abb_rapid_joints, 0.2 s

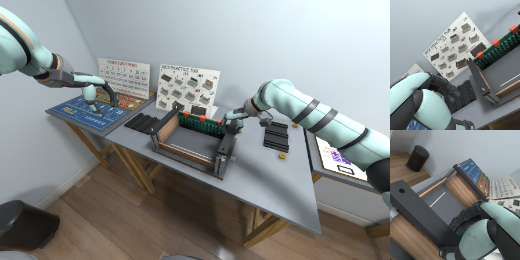R joints 82 42 -51 83 116 -82 3, 566 -33 162, -1 1 -100, 27 96 1, 25, tips 12 20 104, 20 57 105, 6 58 106. L joints 53 103 -9 122 125 -100 75, 430 332 322, 0 0 -100, -100 0 0, 40, tips 13 -13 105, 20 -65 106, 6 -66 106. Torso joints 208. Base. Camera 170 19 516, 72 17 -67, 20 -98 -3
T_ROB_R: MoveAbsJ [81.9,41.6,-51.2,82.7,115.8,-81.8,2.5], vmax, fine, tool0;
T_ROB_R: g_MoveTo 24.7;
T_ROB_R: Set_thumb [12.0,20.1,104.0];
T_ROB_R: Set_index [19.7,57.2,105.3];
T_ROB_R: Set_middle [5.6,57.5,105.7];
T_ROB_L: MoveAbsJ [53.4,102.8,-9.0,121.8,125.1,-99.7,75.1], vmax, fine, tool0;
T_ROB_L: g_MoveTo 40.3;
T_ROB_L: Set_thumb [12.8,-12.8,104.8];
T_ROB_L: Set_index [19.7,-65.4,105.6];
T_ROB_L: Set_middle [5.7,-66.1,105.7];
Set_torso [208.3];
Set_base [0.0,0.0,0.0];

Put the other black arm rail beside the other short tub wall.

T_ROB_R: MoveAbsJ [81.7,41.7,-51.2,83.4,114.6,-81.0,3.1], vmax, fine, tool0;
T_ROB_R: g_MoveTo 9.8;
T_ROB_R: Set_thumb [13.0,38.8,98.4];
T_ROB_R: Set_index [18.7,48.0,103.0];
T_ROB_R: Set_middle [4.5,48.1,102.1];
T_ROB_L: MoveAbsJ [53.3,102.8,-8.9,121.8,125.1,-99.6,75.0], vmax, fine, tool0;
T_ROB_L: g_MoveTo 40.6;
T_ROB_L: Set_thumb [12.9,-12.6,104.8];
T_ROB_L: Set_index [19.7,-65.5,105.5];
